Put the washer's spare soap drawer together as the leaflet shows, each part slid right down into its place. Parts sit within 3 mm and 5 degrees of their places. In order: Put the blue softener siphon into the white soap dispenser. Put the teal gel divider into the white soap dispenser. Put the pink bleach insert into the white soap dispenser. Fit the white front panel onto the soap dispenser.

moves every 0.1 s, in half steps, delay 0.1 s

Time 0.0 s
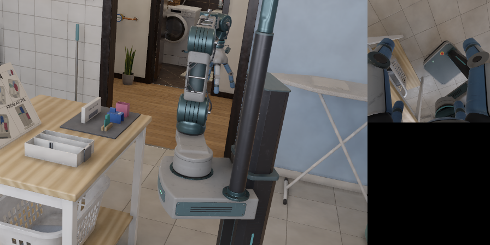C521 R543624699500600500516500401160t500407658i593500658m500593658r407500658e523568633

hold
B496500498
B484500492
B470500483
B457501475
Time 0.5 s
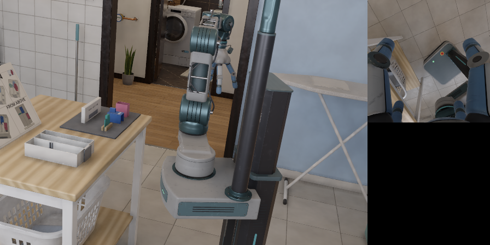C521 R549624699500600500514500401160t500407658i593500658m500593658r407500658e526568634

B448502470
B443502469
B443502471
B447501473
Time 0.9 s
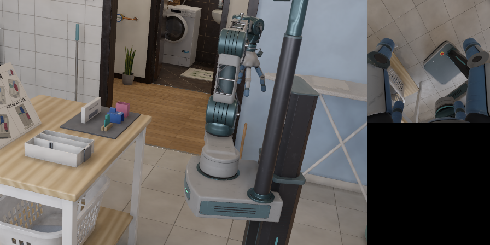C521 R582624701500600500505500400160t500407658i593500658m500593658r407500658e551568637

B455501477
R498500500 B467501482
B482500490
B498500496
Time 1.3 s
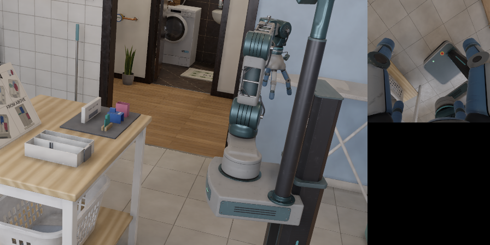C521 R607624700500600500498500400160t500407658i593500658m500593658r407500658e574568639

R494500501 B513500489
B528500474
R498500500 B540499459
R498500500 B550498448
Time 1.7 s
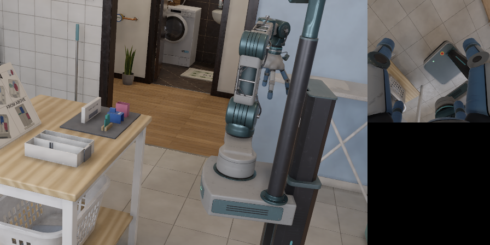C521 R603624699500600500494500400160t500407658i593500658m500593658r407500658e570568640

B557497443
B560497442
B558497444
B554497448
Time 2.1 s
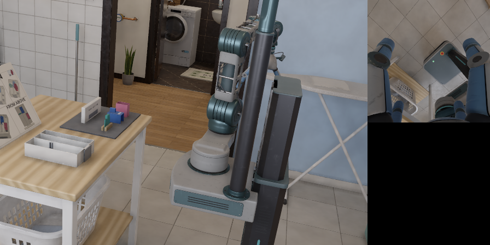C521 R595624697500600500477500403160t500407658i593500658m500593658r407500658e554568644

B546498456
B535499468
B521499482
R502500498 B508499493
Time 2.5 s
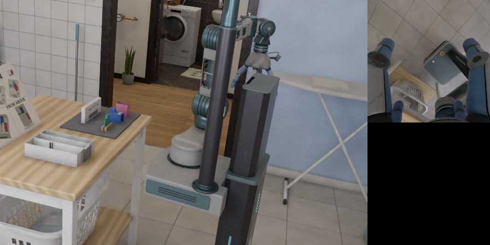C521 R589624697500600500466500406160t500407658i593500658m500593658r407500658e540568649

hold
R500500500
hold
hold
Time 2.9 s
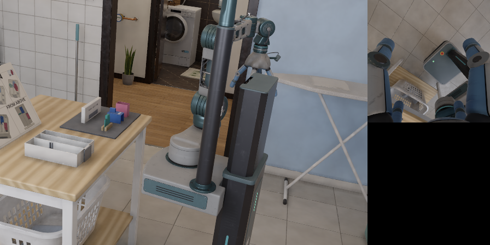C521 R588624697500600500464500407160t500407658i593500658m500593658r407500658e538568650

hold
R485504505500492500500t500502500i498500500m500498500r502500500e505502468 B500500500
R465508509500484500500t500512500i488500500m500488500r512500500e504504446
R445512508500474500500e488506452
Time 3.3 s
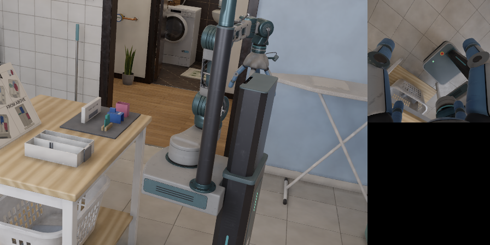C521 R587625698500600500466500406160t500407658i593500658m500593658r407500658e538568648

R431512514502468500500t500511500i489500500m500489500r511500500e473504472
R420514519502462500500t500511499i490500499m500490499r510500499
R409520521500452500500t500511500i489500500m500489500r511500500
R398526525500442500500t500511500i489500500m500489500r511500500
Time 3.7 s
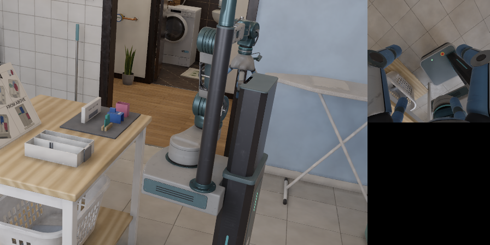C521 R571629701500600500492500400134t500424658i577500658m500577658r423500658e534569640

R394528528500438502500t500512500i489500500m500489500r511500500
R394528526500436502500t500511500i489500500m500489500r511500500e492504488
R396528524502434502500t500511500i489500500m500489500r511500500e499502494
R399528523502434502500t500512500i489500500m500489500r511500500e500500502
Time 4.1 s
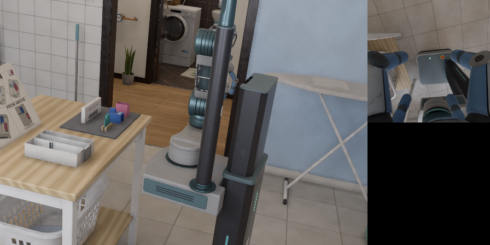C521 R552634706501600500532499405110t500437658i566500658m500566658r434500658e531570637

R401526523500432500500t500512500i489500500m500489500r511500500e499498512
R402526526500432500500t500512500i488500500m500488500r512500500e500496520
R405528524500434502500t500512500i488500500m500488500r512500500
R407526523502434502500t500512500i488500500m500488500r512500500
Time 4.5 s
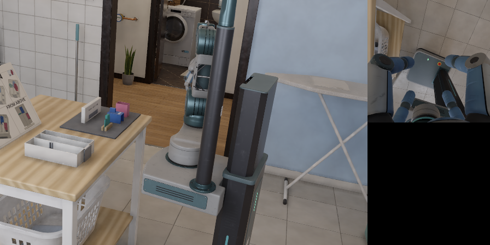C521 R528641712501600500577499437080t500452658i552500658m500552658r448500658e531570640

R407526523502434502500t500513500i487500500m500487500r513500500
R407526524502434502500t500512500i487500500m500487500r513500500
R407526524500434502500t500506500i487500500m500487500r513500500
R407526523500434500500t500504500i494500500m500494500r506500500
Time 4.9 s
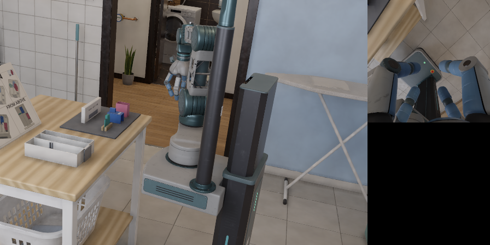C521 R511646717500600500597500475054t500466658i539500658m500539658r461500658e528568648

R405526522502434500500i494500500m500494500r506500500e472498551
R405526524502434502500t500505499i495500498m500495498r505500498
R405526524500434502500t500501500i497500500m500497500r503500500
R400526525500434502500i499500500m500499500r501500500
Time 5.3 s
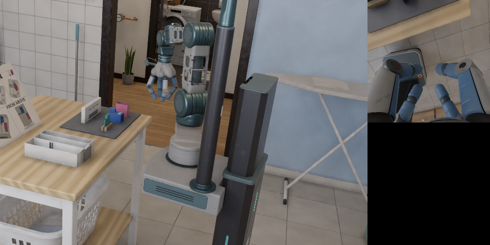C521 R491651721501600500597499523041t500470658i531500658m500531658r469500658e521568659

R398528525502434502500
R398528525502434502500
R398530525502436500500
R396530526502440500500
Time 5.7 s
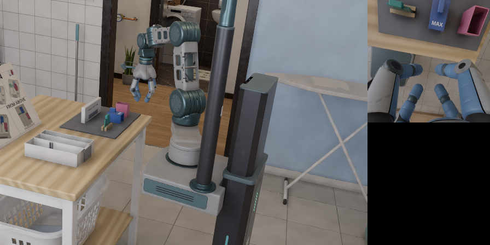C521 R469657727500600499574500567040t500471658i530500658m500530658r470500658e508570671

R398532527502444502500
R405532524502448502500
R411534523502454500500
R426536519502464500500
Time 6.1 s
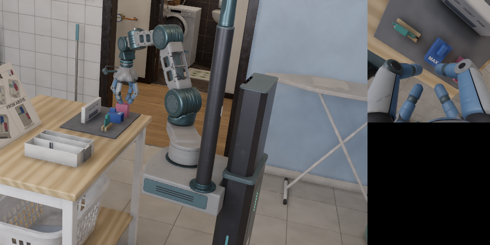C521 R445665733500600500536500593040t500471658i530500658m500530658r470500658e492577681

R456536513500480502500
R482528506e491518514
R497514503
hold
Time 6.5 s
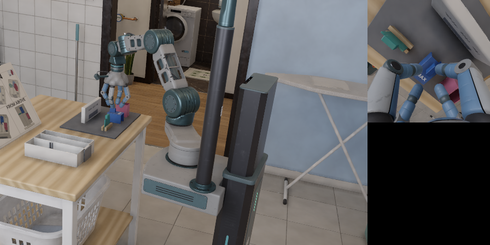C521 R437672735500600499523501597040t500471658i530500658m500530658r470500658e484583686

R500498498502500500500
hold
hold
R491502502
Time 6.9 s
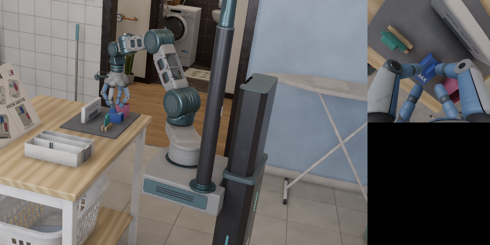C521 R437672735500600500523500597040t500471658i530500658m500530658r470500658e484583686

R485506503
R487514501500502500500
R494522499
R500524500
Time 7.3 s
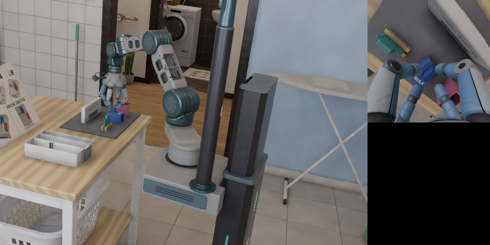C521 R435674735500600500524500597040t500471658i530500658m500530658r470500658e482584686

R500520500
R500510500
hold
hold
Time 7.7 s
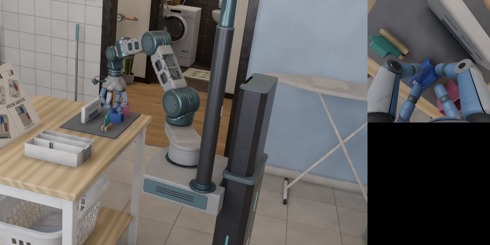C521 R435677735500600500524500597040t500471658i530500658m500530658r470500658e481585687

Rt500506500i495500500m500494500r506500500
hold
Rt500506500i494500500
Rt500506500i494500500m500494500r506500500
Rt500506500i494500500m500494500r506500500
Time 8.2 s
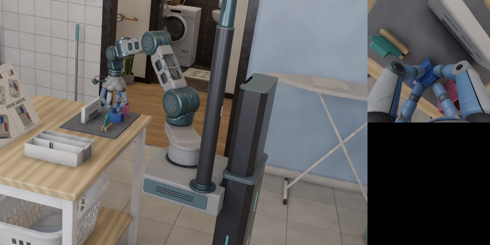C521 R435677735500600500524500597028t500477658i525500658m500524658r476500658e481585687

Rt500506500i494500500m500494500r506500500
Rt500506500i499500500m500494500r501500500
Rt500506500i500500499m500494500r500500499
Rt500506500m500494500
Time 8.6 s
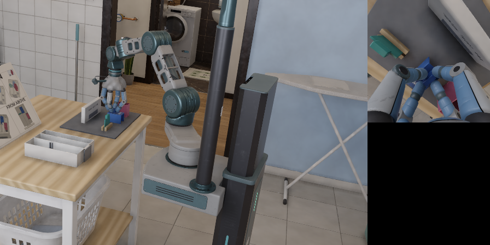C521 R435677735500600500524500597014t500484658i522500659m500517658r478500659e481585687

Rt500506500m500494500
Rt500502499i496500499m500497499r504500499
Rt500503498i493500498m500495497r507500498
hold
Rt500503498i495500498
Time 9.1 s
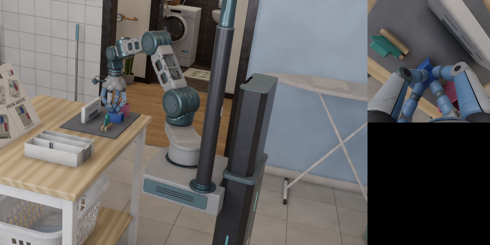C521 R435677735500600500524500597008t500487658i522500658m500515658r478500658e481585687

Rr505500498
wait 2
R500484500
R497462495
R489436483
R480422469
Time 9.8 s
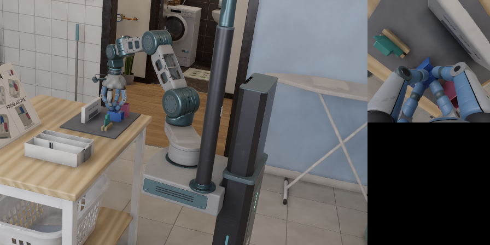C521 R434674735500600500524500597008t500487658i522500658m500515658r479500658e482584686

R466424448
R454438428
R445458416
R442472409e482490461
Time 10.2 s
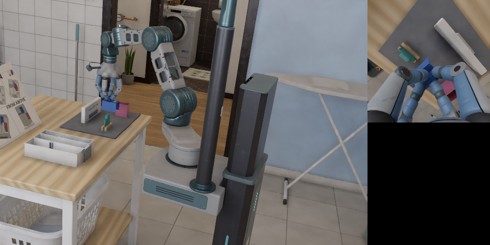C521 R428658725500600500524500597008t500487658i522500658m500515658r479500658e481579678

R441482407
R441490407
R441498407
R441502407
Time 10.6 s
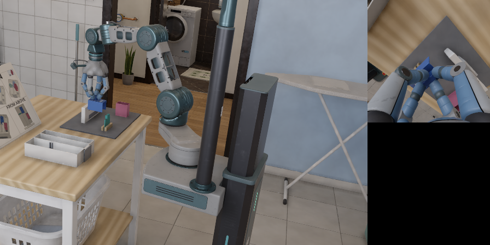C521 R417654708500600501524499597008t500487658i522500658m500515658r479500658e477577669

R441500407
R441502405
R441502405
R441502407
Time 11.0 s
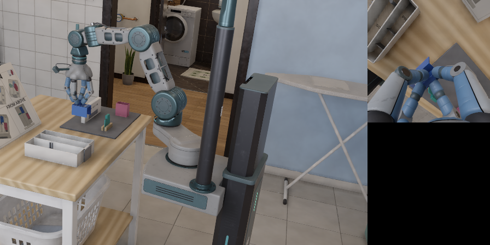C521 R402654685500600500524500597008t500487658i522500658m500515658r479500658e469577661

R441504407
R441506407e456514466
R442508409
R445512414
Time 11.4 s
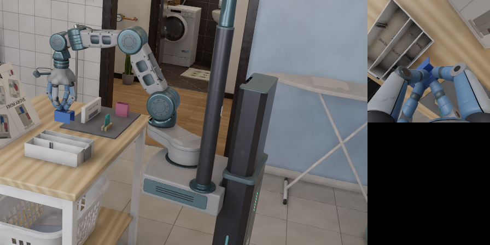C521 R390655665500600500524500597008t500487658i522500658m500515658r479500658e460579653

R448520419
R456526429
R471530455
R486530481500498502500
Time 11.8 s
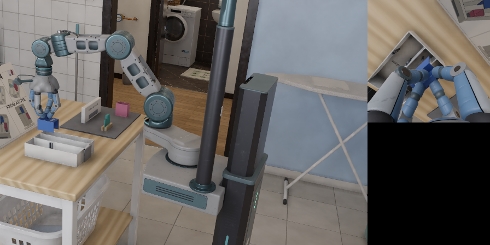C521 R379659648501600500524500597008t500487658i522500658m500515658r479500658e450583645

R497520497
hold
hold
hold
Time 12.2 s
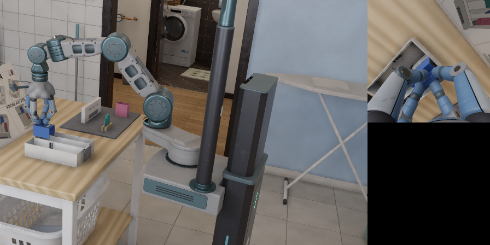C521 R377664646500600500524500597008t500487658i522500658m500515658r479500658e447584644

hold
R502502502500502498500
R501506504
R499510504500500498500
R500510502
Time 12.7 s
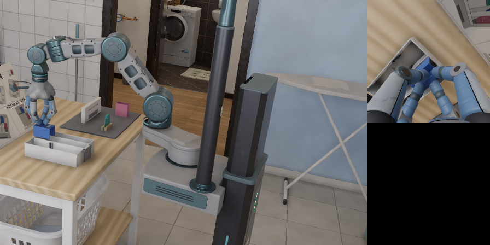C521 R377664646501600500524500597008t500487658i522500658m500515658r479500658e447584644

R500510500
R500510498
R500514500
R500500500
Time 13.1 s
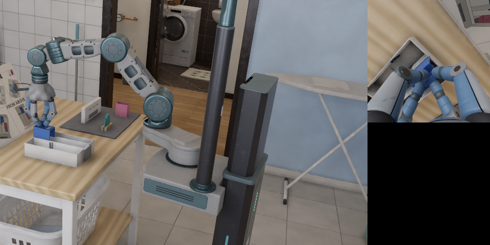C521 R377666646501600500524499597008t500488657i521500658m500515658r478500658e447585644

hold
hold
R500498500
hold
hold
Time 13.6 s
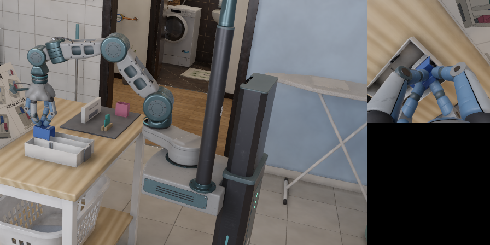C521 R377666646501600500524499597008t500488658i521500658m500515658r478500658e447585644

hold
R500498500
R498496500500500498500
R496496499503500495500
R496500499504500493500
R498506500
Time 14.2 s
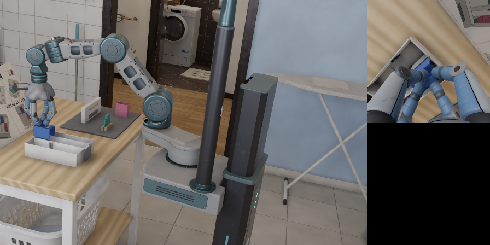C521 R377665646503600501524498597008t500488658i521500658m500515658r478500658e445585643

R500510502
R500512500
R500512498
R500500500
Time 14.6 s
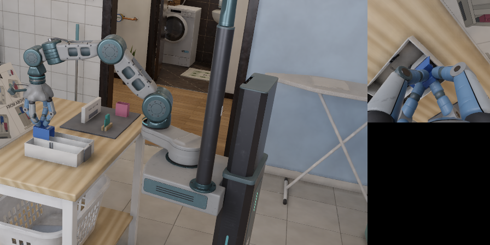C521 R376666646505600502524497597008t500488657i521500658m500515658r478500658e444586642

hold
hold
Rt500502499i497501499m499494497r506501498
hold
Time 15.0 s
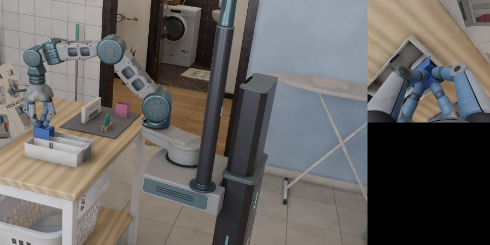C521 R376667647505600502524497597008t500488657i521500658m500515658r478500658e444586642

hold
R500498500
R500496500
R500494500500500498500
R500496498499500496500
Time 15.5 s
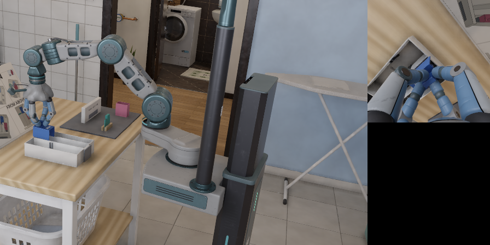C521 R376666646505600502524497597008t500487658i522500658m500515658r478500658e444586642

R500502498499498494500r506501497
R500508500
R500510500500500498500
R500512500
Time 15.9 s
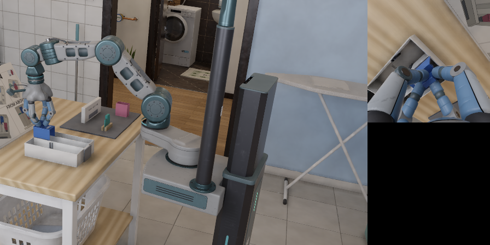C521 R376666646508600502523496597008t500487658i522500658m500515658r478500658e442588642

R500514500
R500500500
hold
hold
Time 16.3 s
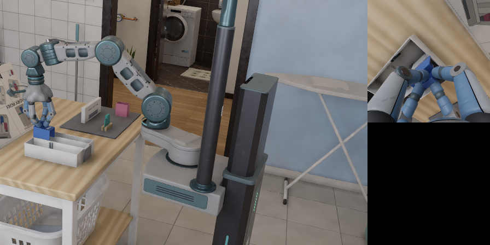C521 R377667646508600502523496597008t500488657i522500658m500515658r478500658e442588642

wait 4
R500500502
R500498502
R498498502499500496500
R497498503499500494500
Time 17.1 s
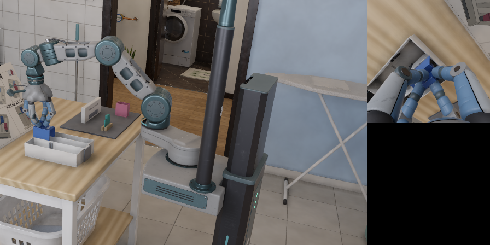C521 R377667646508600502523496597008t500487657i522500658m500515658r478500658e442588642

R498504502499502494500
R500508502
R500512500500500500500
R500516500
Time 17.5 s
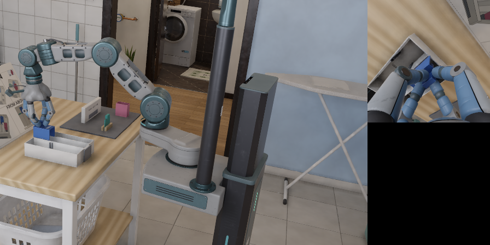C521 R376667647512599501524496597008t500488657i522500658m500515658r478500658e439590641

R500500502m499495498r506501498
Rm499495497r507501497
Rm499495497r507501497
Rm499495498r506501498
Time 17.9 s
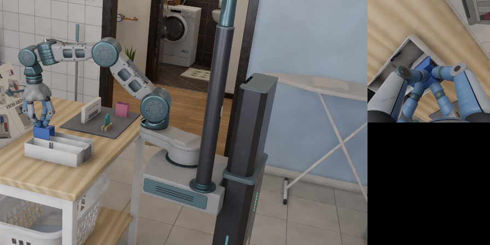C521 R376667647511599501524496597008t500487657i522500658m500515658r478500658e440589641

Rm499495498r506501498
Rm499495498r506501498
R500500500i497501499m499495498r507501498
R502494498i497501499m499495498r507501498
R511490496m499495497r506501497
R526492493498500498500t500502499m499495497r506501497
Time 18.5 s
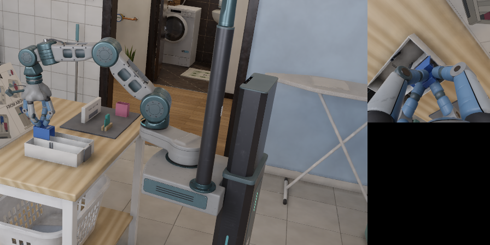C521 R376667647512599501524496597008t500487657i522500658m500515658r478500658e440589641

R533496491
R520500494
R507500497
hold
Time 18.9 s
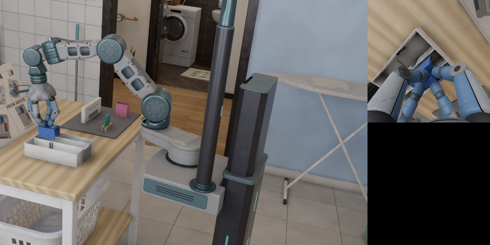C521 R381665645512599501524496597008t500487657i522500658m500515657r478500658e444586642

hold
R500500502498502502500
R500502502495502503500
R502504502493502505500
